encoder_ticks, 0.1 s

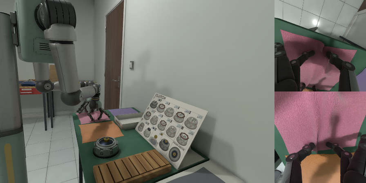R joints 7 -6 -46 82 5 -90 57, 388 78 21, 1 0 -100, 97 -26 1, 30, tips 0 -25 145, 23 103 129, 0 23 147, -23 103 129. L joints -3 -3 15 95 -43 -94 -151, 424 257 21, -2 0 -100, 100 0 -2, 30, tips 0 25 145, 23 -100 132, 0 -23 146, -23 -101 131. Torso joints 905. Base. Camera -93 -880 458, 68 71 -19, 73 -68 7
2123,1982,1520,2980,2105,1022,2694,30,0,-25,145,23,103,129,0,23,147,-23,103,129,2018,2010,2214,3133,1557,980,325,30,0,25,145,23,-100,132,0,-23,146,-23,-101,131,905,0,0,2048

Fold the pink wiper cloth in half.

2123,1982,1520,2974,2105,1027,2693,30,0,-25,144,23,103,129,0,24,146,-23,102,130,2018,2014,2211,3128,1558,986,327,30,0,24,144,23,-104,128,0,-23,146,-23,-103,129,905,0,0,2048
